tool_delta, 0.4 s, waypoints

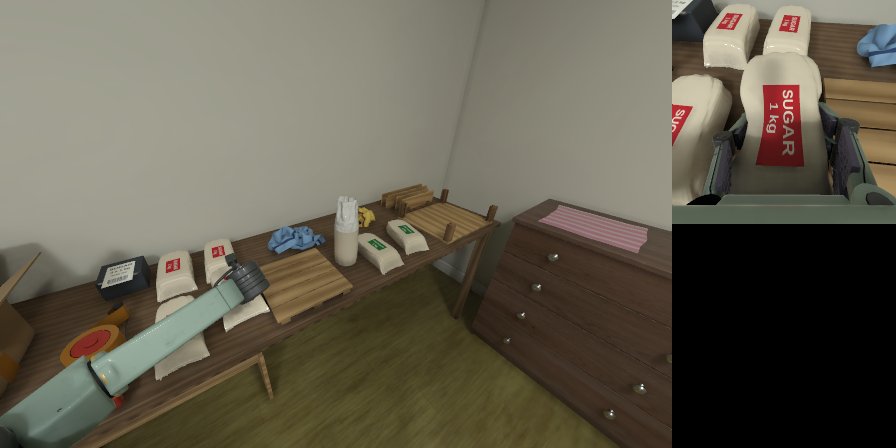R -302 512 527, -47 65 60, 79 0 62, 74. Base. Camera 597, 0 48 88, 100 0 0

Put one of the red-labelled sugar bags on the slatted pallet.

R501500497500500500496 B500500500
